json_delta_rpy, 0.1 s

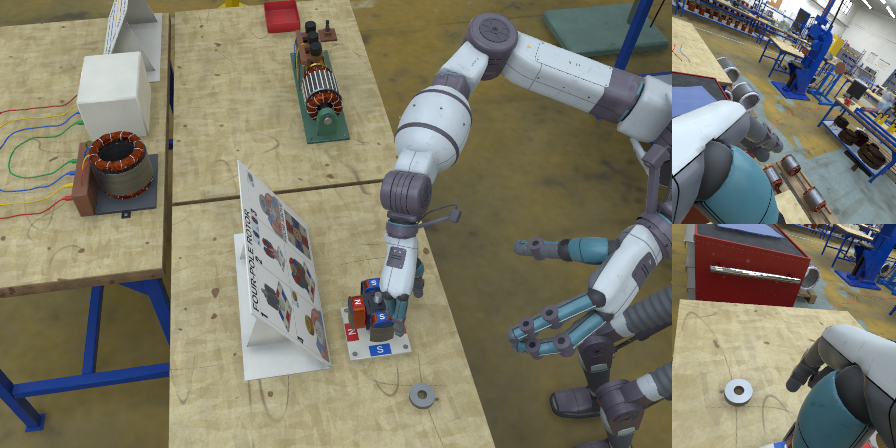R 743 76 157, -20 12 -97, 52 85 0, 56, tips 21 6 153, 21 110 155, 8 54 93. L 668 324 577, 81 -27 -52, -30 -95 3, 119, tips 21 14 152, 30 -130 154, 6 -130 154. Base. Camera 963 770 1267, -6 -65 -76, -100 10 0

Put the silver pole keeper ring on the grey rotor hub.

{"right": {"position": {"x": -1.3, "y": 5.2, "z": -3.0}, "rotation": {"roll": 0.8, "pitch": 0.9, "yaw": -3.7}}}
